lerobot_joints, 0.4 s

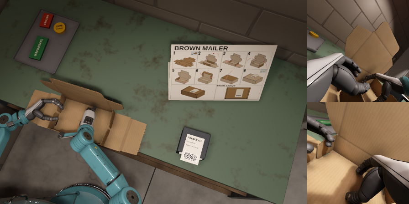R joints 45 8 -63 87 10 -68 67, 513 45 839, 2 24 -97, 100 5 3, 63, tips 15 9 124, 21 85 125, 4 88 125. L joints 10 15 2 80 110 -54 -15, 490 159 897, 7 -100 -7, -99 -6 -11, 34, tips 22 -22 124, 21 -73 125, 6 -70 125. Torso joints 328. Base. Camera 324 -338 2173, 27 10 -96, 36 -93 0
{"right_j1.pos": 45.5, "right_j2.pos": 8.4, "right_j3.pos": -63.0, "right_j4.pos": 86.9, "right_j5.pos": 10.3, "right_j6.pos": -68.0, "right_j7.pos": 66.8, "right_grip.pos": 65, "right_thumb_x.pos": 14.8, "right_thumb_y.pos": 8.7, "right_thumb_z.pos": 123.9, "right_index_x.pos": 20.9, "right_index_y.pos": 84.9, "right_index_z.pos": 125.4, "right_middle_x.pos": 4.3, "right_middle_y.pos": 87.7, "right_middle_z.pos": 124.6, "left_j1.pos": 9.5, "left_j2.pos": 15.2, "left_j3.pos": 1.8, "left_j4.pos": 80.2, "left_j5.pos": 109.9, "left_j6.pos": -54.1, "left_j7.pos": -14.8, "left_grip.pos": 36, "left_thumb_x.pos": 22.3, "left_thumb_y.pos": -22.2, "left_thumb_z.pos": 124.5, "left_index_x.pos": 21.3, "left_index_y.pos": -73.0, "left_index_z.pos": 125.5, "left_middle_x.pos": 5.8, "left_middle_y.pos": -69.8, "left_middle_z.pos": 124.9, "t1.pos": 328.1, "forward.pos": 0.0, "left.pos": 0.0, "turn_left.pos": 0.0}

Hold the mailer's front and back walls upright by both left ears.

{"right_j1.pos": 44.5, "right_j2.pos": 8.2, "right_j3.pos": -63.5, "right_j4.pos": 85.2, "right_j5.pos": 9.6, "right_j6.pos": -66.6, "right_j7.pos": 67.3, "right_grip.pos": 63, "right_thumb_x.pos": 14.9, "right_thumb_y.pos": 9.7, "right_thumb_z.pos": 124.1, "right_index_x.pos": 20.8, "right_index_y.pos": 84.4, "right_index_z.pos": 125.4, "right_middle_x.pos": 4.5, "right_middle_y.pos": 84.2, "right_middle_z.pos": 124.8, "left_j1.pos": 10.8, "left_j2.pos": 14.1, "left_j3.pos": 2.6, "left_j4.pos": 76.3, "left_j5.pos": 111.1, "left_j6.pos": -56.0, "left_j7.pos": -19.4, "left_grip.pos": 0, "left_thumb_x.pos": 18.0, "left_thumb_y.pos": -46.9, "left_thumb_z.pos": 117.3, "left_index_x.pos": 20.3, "left_index_y.pos": -54.9, "left_index_z.pos": 120.9, "left_middle_x.pos": 4.4, "left_middle_y.pos": -62.5, "left_middle_z.pos": 122.9, "t1.pos": 327.0, "forward.pos": 0.0, "left.pos": -0.1, "turn_left.pos": 0.0}
